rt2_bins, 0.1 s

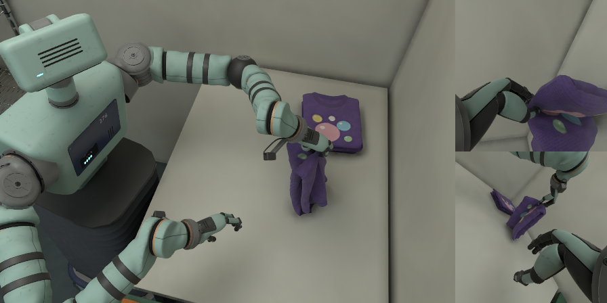R 498 -47 150, 21 27 -94, 58 74 34, 49, tips 13 9 105, 18 70 105, 3 70 105. L 628 223 237, 2 43 -90, -98 -17 -10, 1, tips 14 -35 103, 19 -49 105, 3 -48 104. Base. Camera 695 -429 1018, -27 55 -79, 90 44 0

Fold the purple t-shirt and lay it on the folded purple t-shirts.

0 128 128 128 128 128 128 100 128 128 128 128 128 128 128 128 128 130 128 134 128 131 128 255 128 128 128 128 128 128 128 128 128 128 128 128
